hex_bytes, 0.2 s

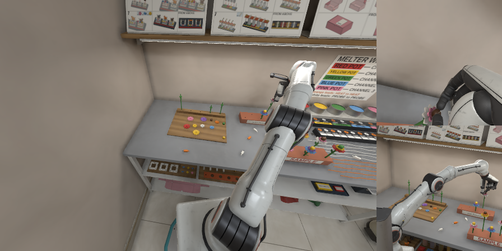R 615 495 757, 3 100 4, 52 -5 85, 3, tips 25 48 155, 26 80 157, 9 64 89, -15 61 79, -32 60 72. Base. Camera 689, 0 71 71, 100 0 0

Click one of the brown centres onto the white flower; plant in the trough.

800800800800800800FFF800800800800800800800800800800800800800800800800800800
